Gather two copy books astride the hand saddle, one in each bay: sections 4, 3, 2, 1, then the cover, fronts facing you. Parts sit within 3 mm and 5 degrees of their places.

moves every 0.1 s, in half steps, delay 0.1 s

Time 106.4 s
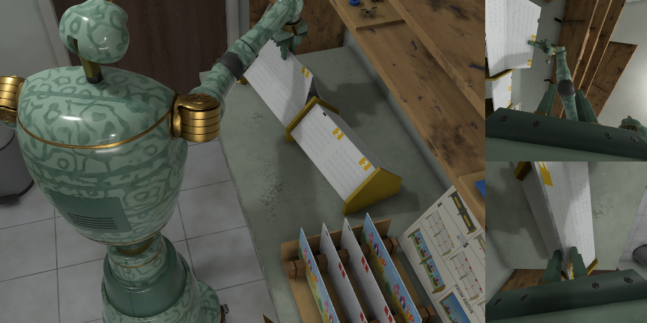C548 R530791625498600509411503454021e486756569 L437799587574435518437424485036e338803549

R507562502499500503509
R504552500500500500509
R504538500500500500509
R502522499500500500509
R502512499500500500509
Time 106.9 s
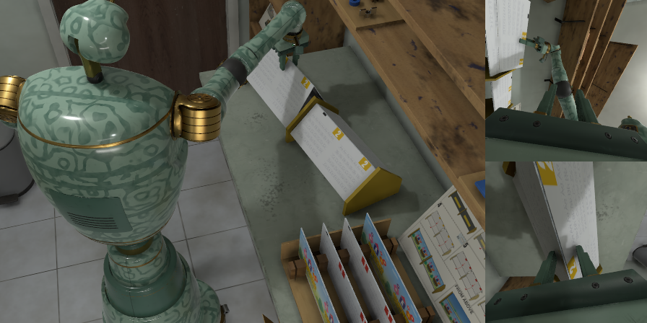C548 R531801625496600508411500454039e487760567 L437799587574435518437424485036e338803549

R500508500500500500509
hold
R499504498500500500509
R501504497500500500540
R502508499500500500540
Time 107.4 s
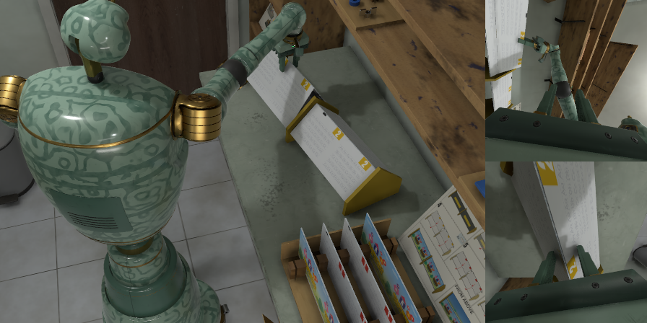C548 R531802625496600508411500454042e487760567 L437799587574435518437424485036e338803549

R502506499500500500538
R501484497
R503456490
R512436471497500499500
R524432447495500498500
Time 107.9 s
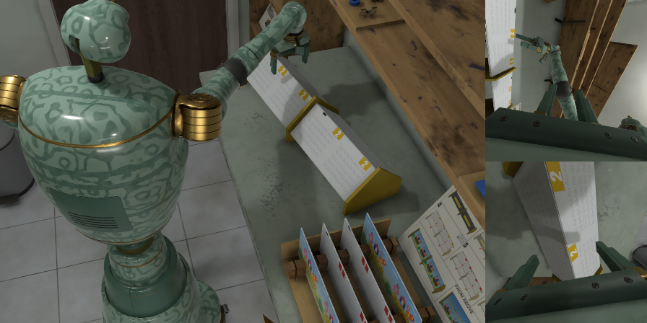C548 R532799624496600508411500454110e487760568 L437799588574435518437424485036e338803549

R536444428492500497500e481474512
R540466416490500495500e474468515
R534480422488500498500
R526486440490500497500
R515492466
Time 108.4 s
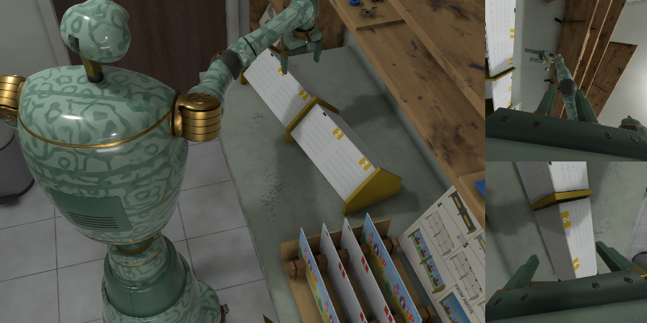C548 R541787607499600503411501454110e483754570 L437799587574435518437424485036e338803549

hold
hold
R499500498
R502500493500500500460
R504500473500502500460
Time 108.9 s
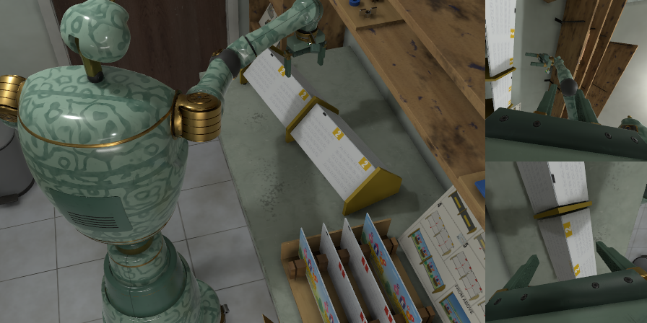C548 R543786603500600501411501454110e483753570 L437799587574435518437424485036e338803549

R507502448500502500460
R512502420500502500460
R514504400498504501460
R517504390498506501500
R516504388
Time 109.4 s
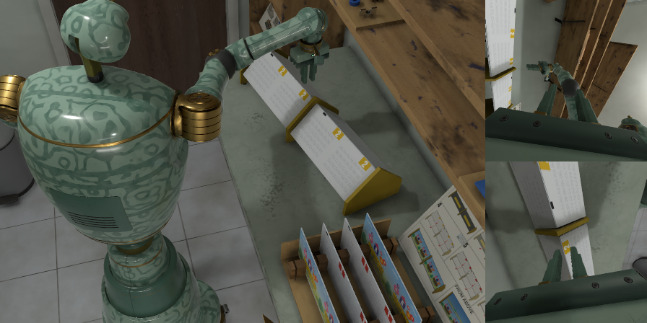C548 R545787588501600501410501456018e479754570 L437799587574435518437424485036e338803549

R517504386498504501500
R517504386498504501500
R517504386496506501500
R517504386
R516504388498504501500
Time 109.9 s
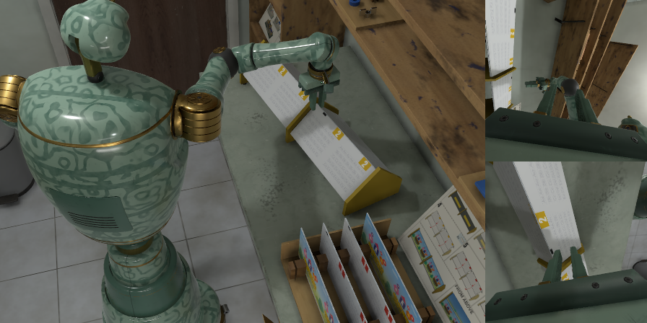C548 R551788559501600501408501460018e482752570 L437799587574435518437424485036e338803549

R516504388500506500500
R516504388
R517504386498504501500
R518504388498506501500
R519504389
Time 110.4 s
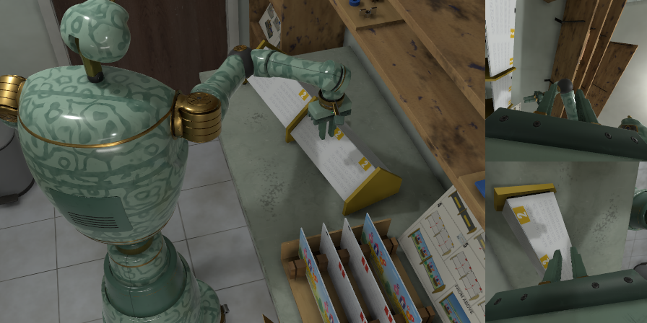C548 R556789529501600501407501463018e497749567 L437799587574435518437424485036e338803549

R516504388497504499500
R516504388497506499500
R516504388500506500500
R518504388500504500500
R519504389497504499500
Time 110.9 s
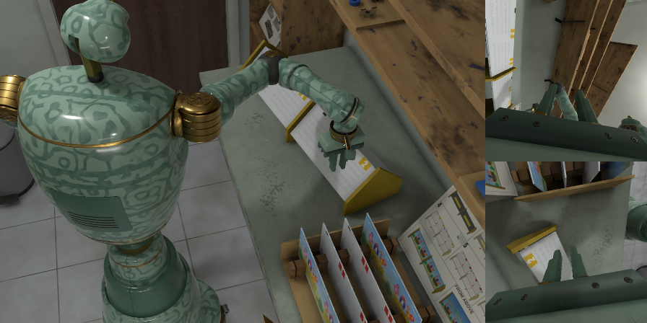C548 R561790500501600501405501468018e518746556 L437799587574435518437424485036e338803549

R517504390497504499500
R518502388499506498500
R519502389
R517504390500504500500e552504409
R517504395498504501500e544504410
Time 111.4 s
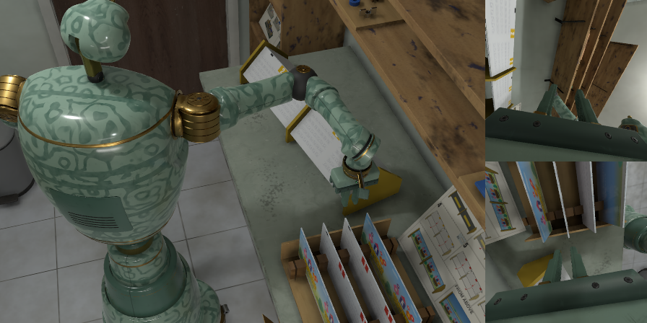C548 R566791470501600501404501472018e537743535 L437799587574435518437424485036e338803549

R516502410497504499500
R510500434
R507498463499502498500
R504498488
hold
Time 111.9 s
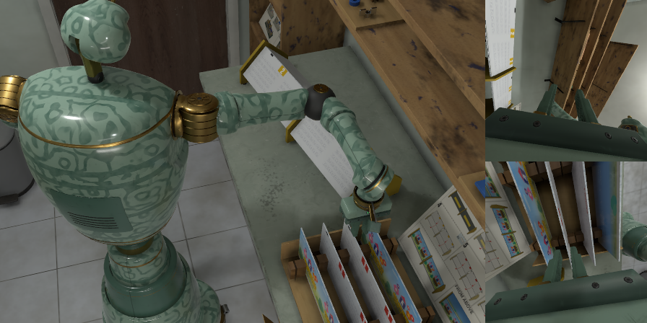C548 R570792450501600501403501474018e545743517 L437799587574435518437424485036e338803549

R500500500
R500502496
R505512479
R511526461
R516538442499500498500
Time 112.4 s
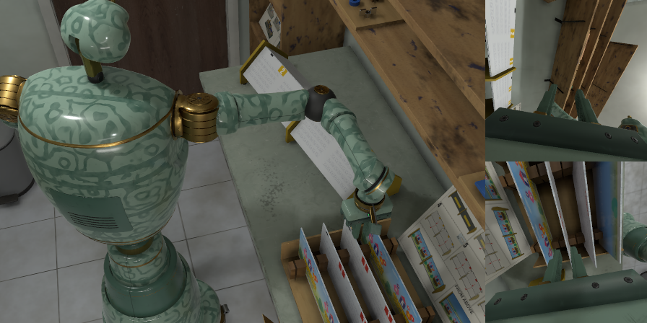C548 R570793448501600500403501474018e545743515 L437799587574435518437424485036e338803549

R517546433
R516554438
R514558449
R511556468
R505546485
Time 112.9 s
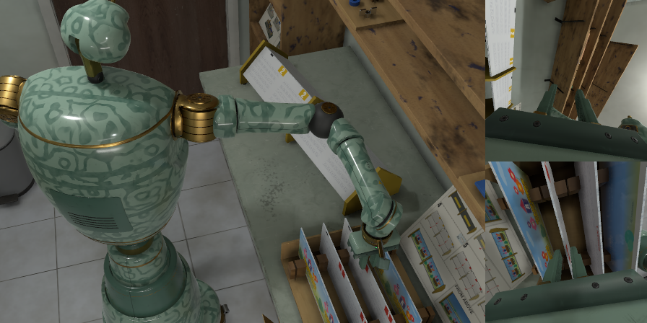C548 R575806433501600501403501475018e548743500 L437799587574435518437424485036e338803549

R500528496
R500512500
hold
hold
R499500498499500498500
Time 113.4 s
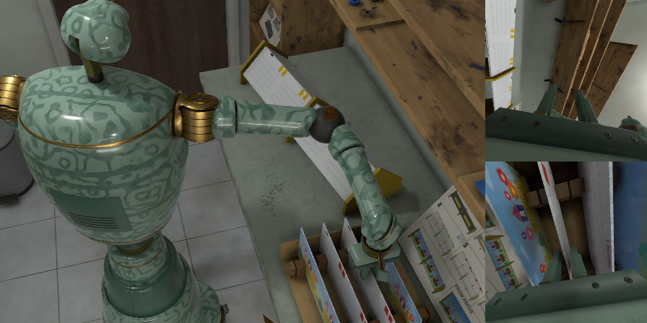C548 R575812432502600500403502475018e548743497 L437799587574435518437424485036e338803549

R499500498499500498482
hold
hold
hold
hold
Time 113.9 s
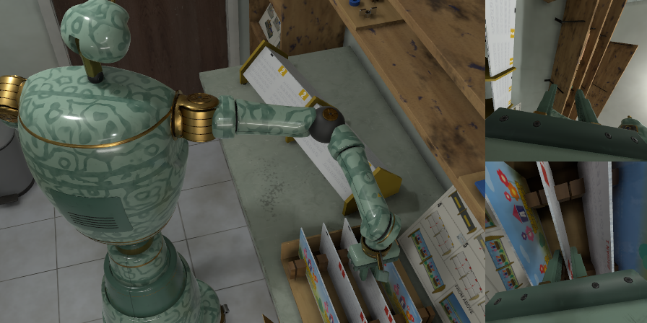C548 R575813431502600500403502475018e548743497 L437799587574435518437424485036e338803549

hold
R500494500
R500474500
R500446500
R500418500
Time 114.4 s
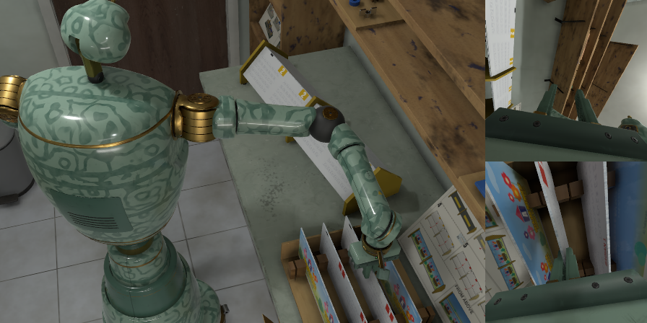C548 R575809431502600500403502475002e548743497 L437799587574435518437424485036e338803549

R497398499
R497388499
R498384501
R500390511
R501398525502498499500
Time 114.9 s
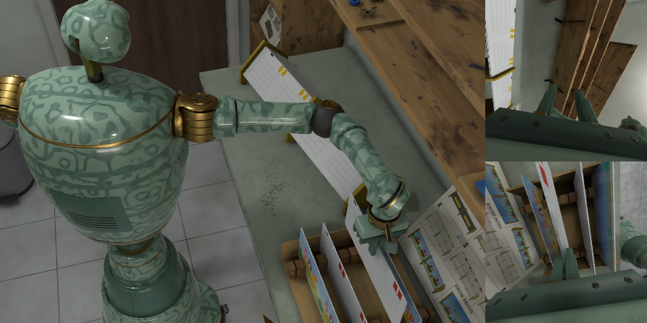C548 R575781432503600499403502474002e548740499 L437799587574435518437424485036e338803549

R503424557503496497500
R506452588505494496500
R510478608504494494500
R512492611502494495500
R512500613502492495500e473498596
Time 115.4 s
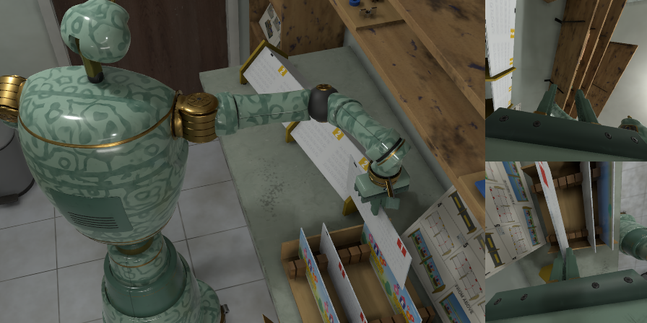C548 R577768452507600501405507471002e547737510 L437799587574435518437424485036e338803549

R512502611504492494500e467492592
R512502613504494494500e463498587
R512502611504494494500e460506580
R512502613504492494500e455502578
R512500613503492492500e451504573
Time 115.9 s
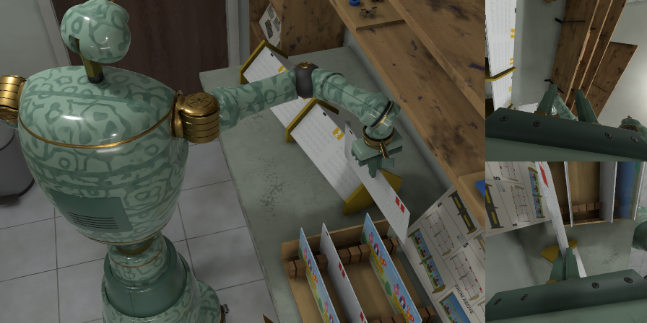C548 R580769482512599505407513465002e538738534 L437799587574435518437424485036e338803549

R512500613502494493500e450516565
R512500611502494495500e450516558
R512502611504492494500e450512552
R512500611503492492500e451518545
R511500610503494492500e454526537
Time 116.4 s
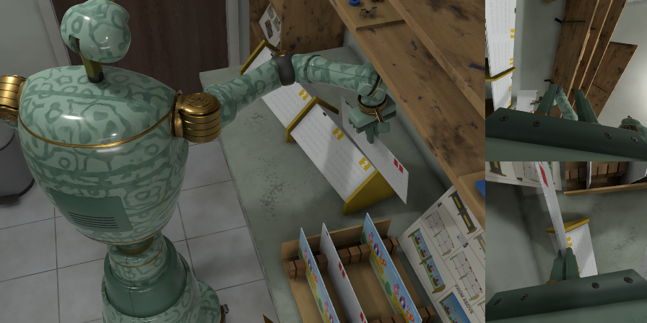C548 R583769513517598508411519459002e524741551 L437799587574435518437424485036e338803549

R511502605504494494500e459518531
R512500590504494494500e466512524
R507498568502494495500
R503498535
hold
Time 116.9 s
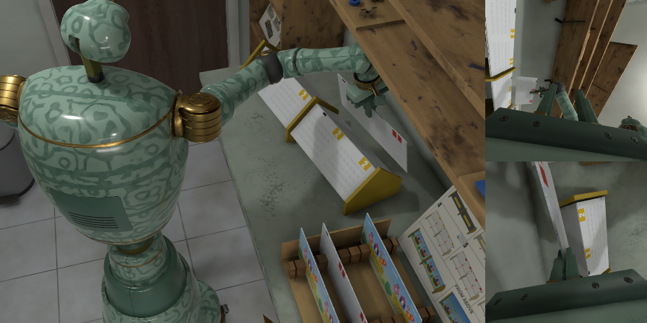C548 R585770536522597511414524455002e515746559 L437799587574435518437424485036e338803549

R501500497
hold
R498498501500500500509
R489498515
R476498533
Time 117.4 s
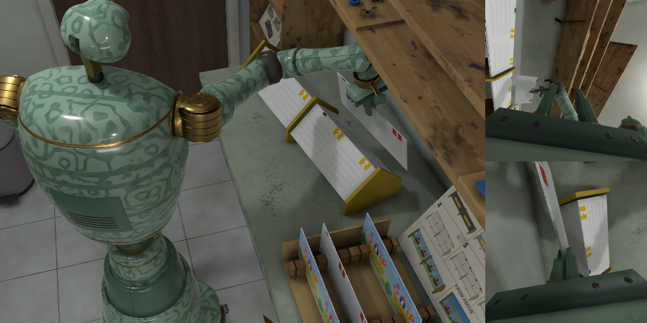C548 R585770537522597511414524455003e514747559 L437799587574435518437424485036e338803549

R466496550
R461498560
R468510551501500502500
R477524535
R485538512500500504500
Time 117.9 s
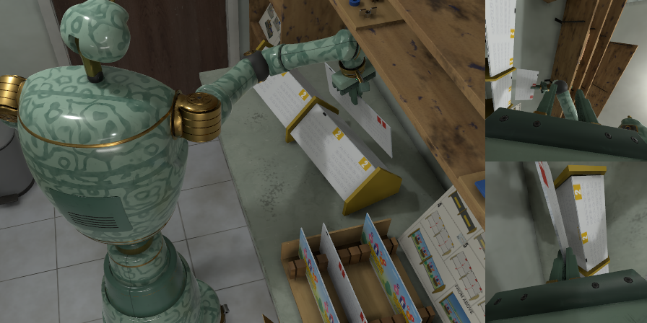C548 R576772550521597511414524455003e504750564 L437799588574435518437424485036e338803549

R487544499497500508500
R484534491
R479520489498500505500
R471508486
R467504483
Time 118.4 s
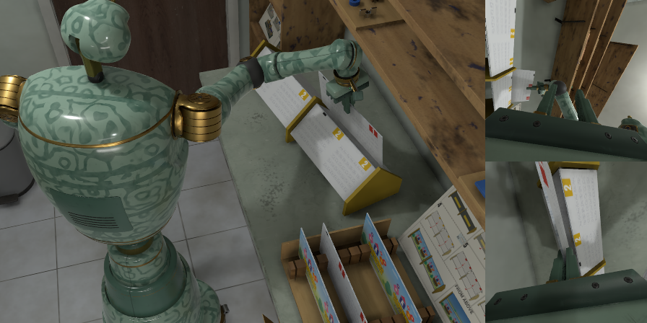C548 R571780549517598509413519455003e501756564 L437799587574435518437424485036e338803549

R468504485499500503500
R473506487498500505509
R481510490494500511509
R489512494491498516509
R505520502488498520509
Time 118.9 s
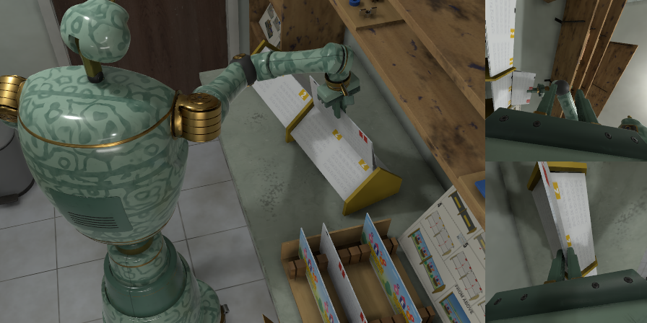C548 R565781546514599508412516455008e496755566 L437799587574435518437424485036e338803549

R520526507487500522509
R528528511491500514509
R526528511498500505509
R521536511501500502509e511520489
R516550509499498503509e506526489
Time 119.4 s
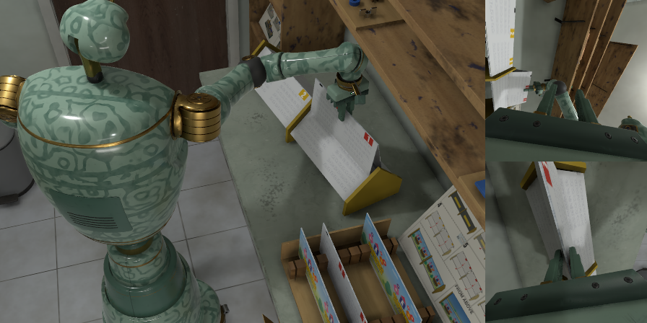C548 R570787548504600502411504454016e502755564 L437799587574435518437424485036e338803549

R513560506499498503509
R510564505499500503509
R508558503499500503509
R505548502500500500509
R503534501500500500509
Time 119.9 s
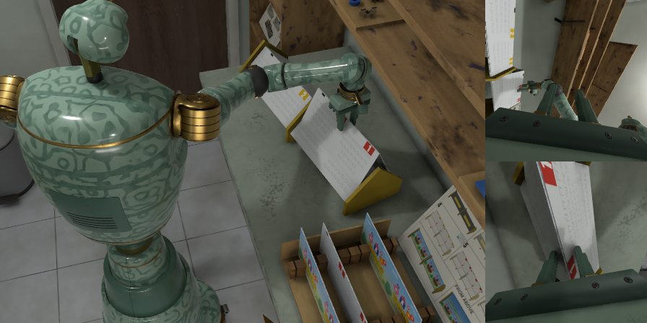C548 R572797549501600500411501454035e504761561 L437799587574435518437424485036e338803549

R500520500500498500509
R502510499500498500509
R502506499500500500509
hold
R500504500500500500509
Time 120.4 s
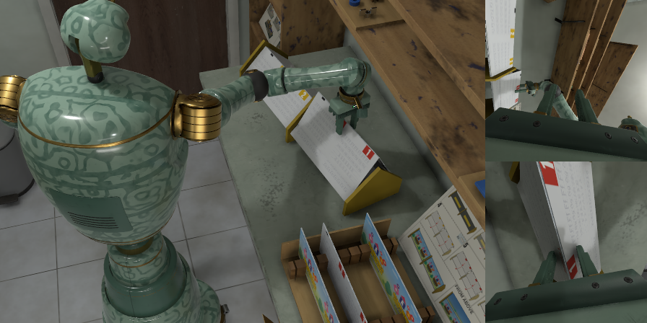C548 R572800549501600500411501454039e503764560 L437799587574435518437424485036e338803549

R500504500500500500540
R500508500500500500540
R502506499500500500540
R501484497
R503456492
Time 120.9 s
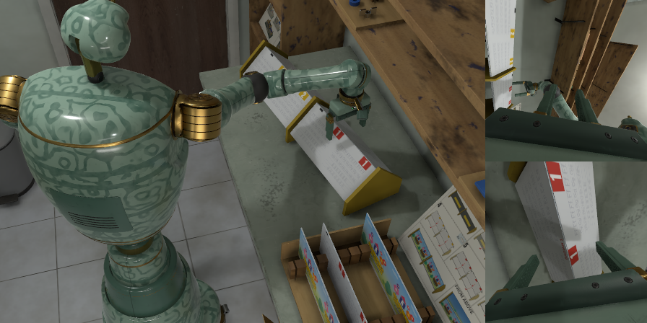C548 R572802549501600500411501454110e503765559 L437799587574435518437424485036e338803549

R512440471
R524436447
R537452425
R542472415
R535486426499500503500
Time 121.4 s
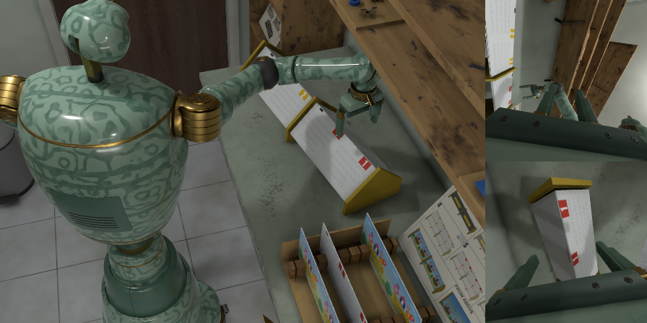C548 R579788537501600501411501454110e511753560 L437799587574435518437424485036e338803549

R526490445
R512494471
R505496490
hold
hold
R491502476502502499460
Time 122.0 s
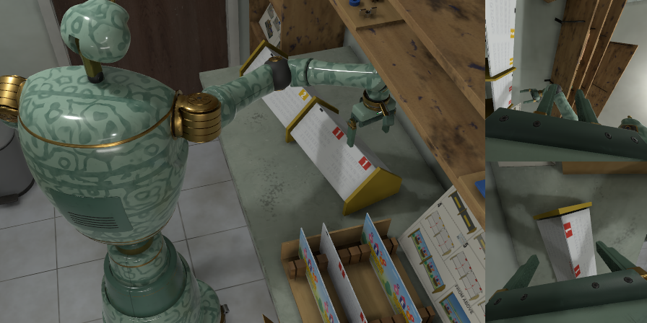C548 R584786527500600500411500454110e520749554 L437799587574435518437424485036e338803549

R480504448502504499460
R469506420503506501460
R462508403503508501460
R460508398503508501460
R459508396503508503480
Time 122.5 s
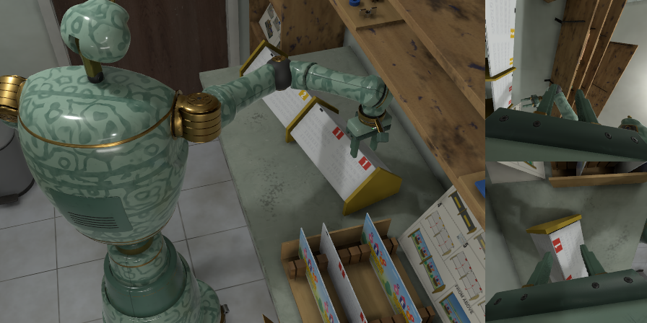C548 R578787512500600502409501458038e522747553 L437799587574435518437424485036e338803549

R458508392503508503500
R458508394503508501500
R458508394503508501500e543494446
R460508393501508502500
R460508393501508502500
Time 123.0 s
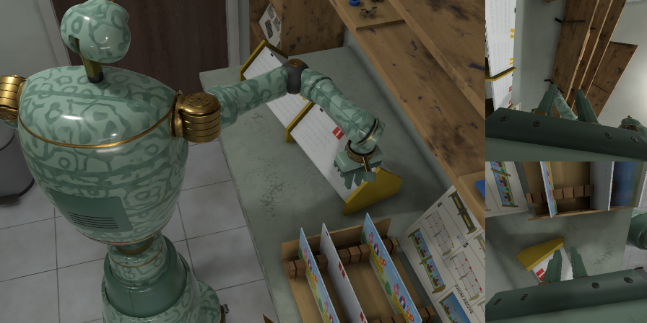C548 R568789484500600506407502465018e532743542 L437799587574435518437424485036e338803549

R459508396503508501500
R458508394503510501500
R462508399503508501500
R468506414503506501500
R477504436501504502500
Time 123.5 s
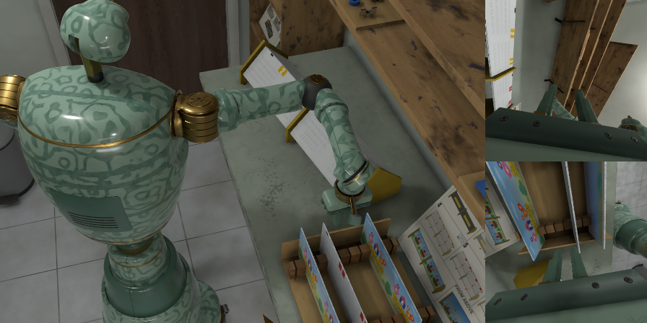C548 R558791456500600508404502472018e544739521 L437799587574435518437424485036e338803549

R486500465
R495500487498502501500
hold
hold
R505512479
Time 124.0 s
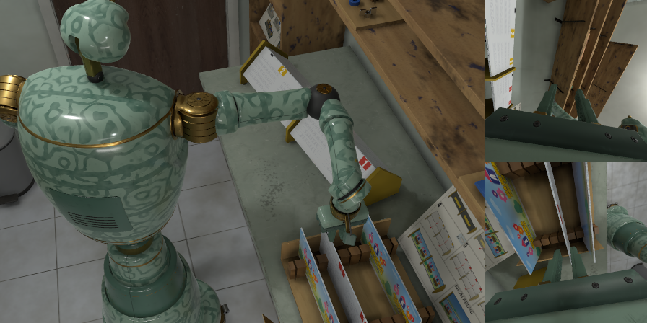C548 R555792447499600509403501474018e546738513 L437799587574435518437424485036e338803549

R511526457
R516536438501500497500
R518544431
R517552433
R515556445
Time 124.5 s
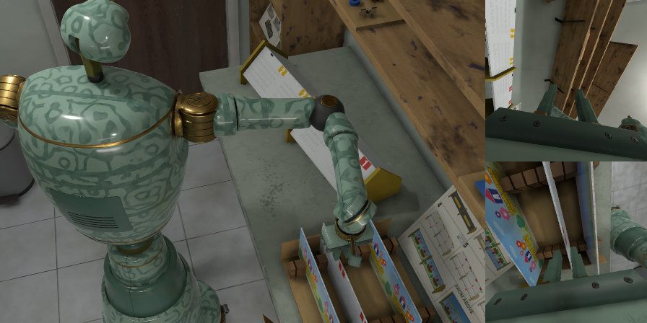C548 R558799435499600510403502474018e548739501 L437799587574435518437424485036e338803549

R510554466497500497500
R507548484
R502530495
R499512498
hold
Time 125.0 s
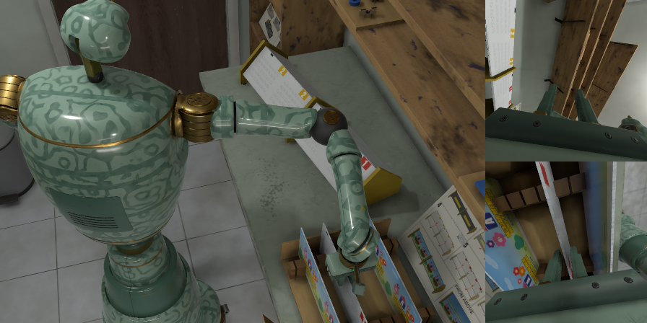C548 R561812427500600509403503475018e548738490 L437799587574435518437424485036e338803549

hold
hold
R500500500500500500482
hold
hold
hold
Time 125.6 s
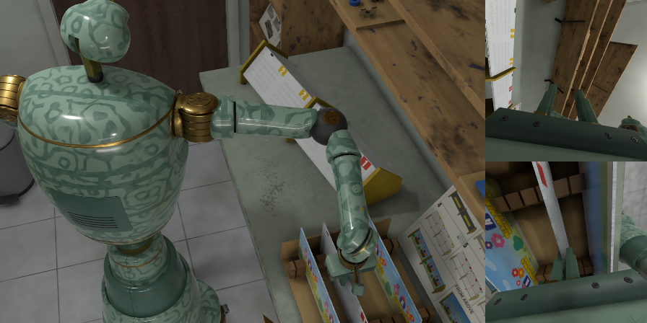C548 R560812427500600509403503474002e548738491 L437799587574435518437424485036e338803549

R501494502
R500472500
R500444500
R498416501
R497394499
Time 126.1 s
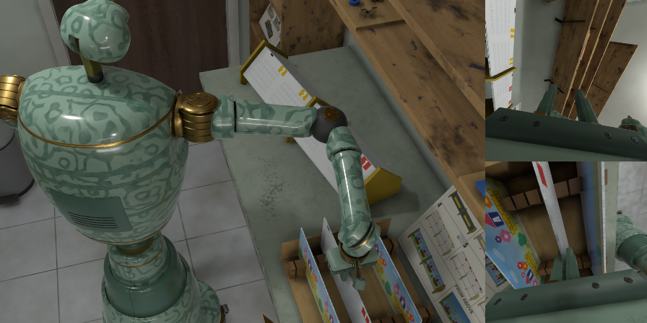C548 R560804427500600508403502474002e548738492 L437799587574435518437424485036e338803549

R499384498
R498384501
R494390513
R493396533502500499500
R493426565504498499500
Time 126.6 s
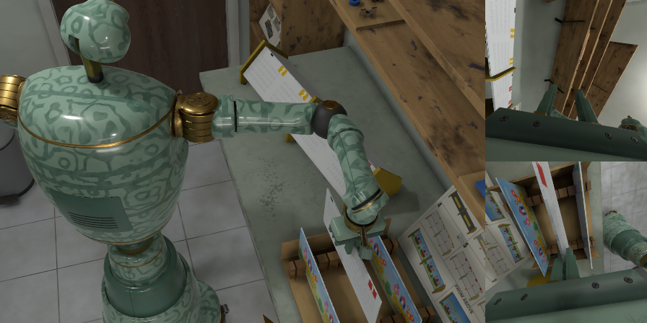C548 R560775429501600508403503474002e548736494 L437799587574435518437424485036e338803549

R492460594504496499500e497482579
R492482611503496497500e488480606
R492494617503496497500e477476612
R490498616503496497500e468482611
R490500616504496499500e460490610
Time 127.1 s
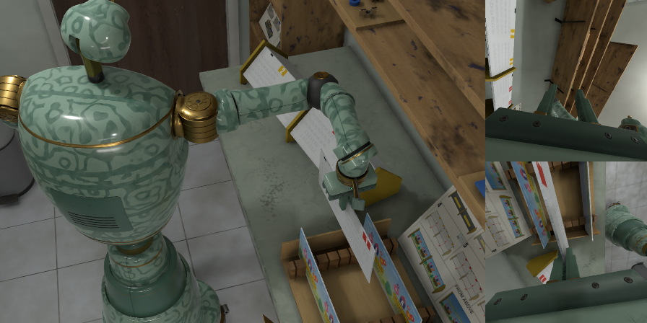C548 R558767456504599510405507471002e546731516 L437799588574435518437424485036e338803549

R490500616504496499500
R490500618503496497500
R491500615501496497500e434500599
R491500615501496497500
R491500615503494497500
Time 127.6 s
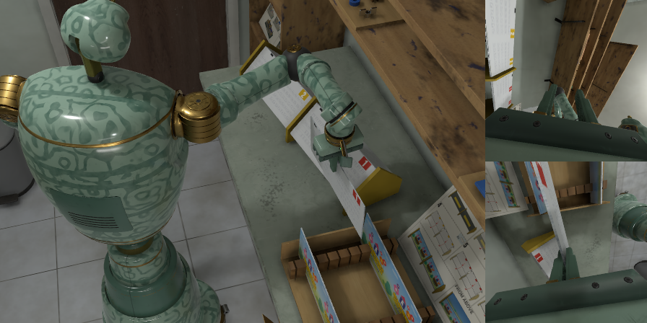C548 R555768486507599511406510468002e532731544 L437799587574435518437424485036e338803549

R491500615503494497500e415504579
R491500615503496497500e411504569
R491500615503496497500e406506563
R491500615503496497500e405514554
R491500615503496497500e411512541
